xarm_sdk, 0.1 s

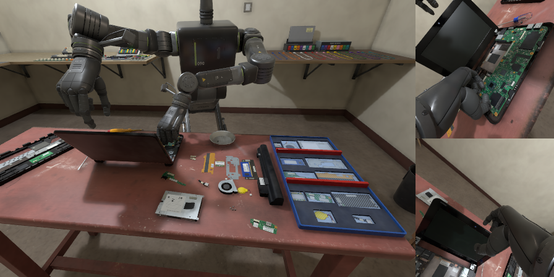R 641 -373 199, 0 0 -100, 97 -25 0, 35, tips 15 10 124, 16 75 125, 6 44 74, -10 40 66, -22 39 60. L 503 -219 15, 0 0 -100, -72 69 0, 6, tips 18 -33 106, 17 -65 111, 6 -43 74, -10 -40 66, -21 -39 60. Base. Camera 1098 -164 399, -83 12 -54, 16 99 -2
right.set_servo_cartesian([640.5, -372.8, 198.5, -180.0, 0.1, 75.7])
right.set_gripper_position(309)
right.move_thumb(15.2, 9.6, 124.1)
right.move_index(16.3, 75.4, 125.5)
right.move_middle(6.2, 43.5, 74.4)
right.move_ring(-9.9, 40.0, 65.8)
right.move_little(-21.7, 38.7, 59.7)
left.set_servo_cartesian([503.2, -219.0, 14.8, -180.0, -0.2, -133.7])
left.set_gripper_position(53)
left.move_thumb(17.6, -33.3, 106.5)
left.move_index(16.9, -65.3, 111.3)
left.move_middle(6.3, -43.3, 74.2)
left.move_ring(-9.7, -40.1, 66.0)
left.move_little(-21.3, -39.3, 59.6)
base.move(0.0, 0.0, 0.0)

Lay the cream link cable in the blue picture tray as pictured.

right.set_servo_cartesian([639.6, -372.5, 202.1, -180.0, 0.1, 75.8])
right.set_gripper_position(334)
right.move_thumb(15.2, 9.8, 124.1)
right.move_index(15.3, 82.4, 125.5)
right.move_middle(6.4, 43.5, 73.9)
right.move_ring(-9.9, 40.2, 65.2)
right.move_little(-21.5, 38.7, 59.7)
left.set_servo_cartesian([503.3, -219.0, 37.6, -180.1, -0.1, -133.7])
left.set_gripper_position(40)
left.move_thumb(17.1, -34.1, 106.4)
left.move_index(16.9, -62.3, 110.3)
left.move_middle(6.3, -43.3, 74.3)
left.move_ring(-9.7, -40.1, 66.2)
left.move_little(-21.1, -39.2, 59.0)
base.move(0.1, -0.1, 0.0)
